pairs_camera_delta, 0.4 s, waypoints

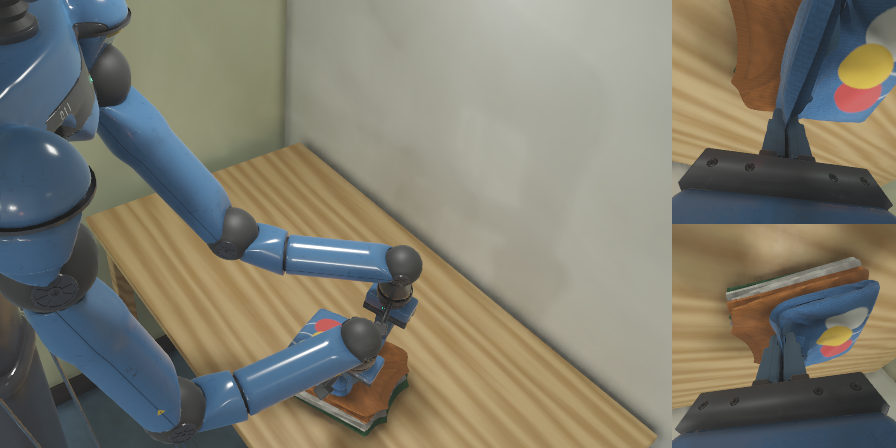R 33 292 1370, -3 44 90, -84 -49 21, 8. L 98 220 1464, -11 64 76, -86 -45 25, 8. Base. Camera 2016, 6 -77 -64

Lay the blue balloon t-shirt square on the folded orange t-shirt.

R: position x=+4 y=+14 z=+12 rotation rx=+0.1 ry=-0.4 rz=+0.5 grip=-4 | L: position x=+5 y=+14 z=+12 rotation rx=-0.2 ry=-0.3 rz=+0.3 grip=-3 | base forward=+0 left=+0 turn_left=+0.0
